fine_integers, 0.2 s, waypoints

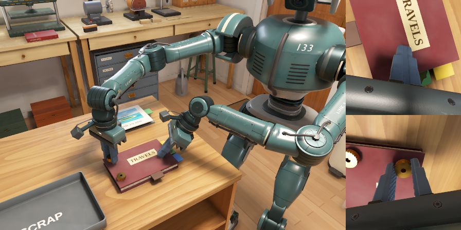R 608 -281 51, 0 0 -100, 7 -100 0, 23. L 482 -182 41, 42 -39 -82, -69 -72 0, 0. Base. Camera 956 269 617, -63 -54 -55, -66 75 1
60776,-28098,5142,31358,1029,-31,2330,48173,-18250,4114,26017,-10457,8192,0,0,0,0

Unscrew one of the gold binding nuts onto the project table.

60773,-28459,6342,31375,-203,-33,1264,48166,-18262,3721,26059,-10470,8102,0,-4,16,-1
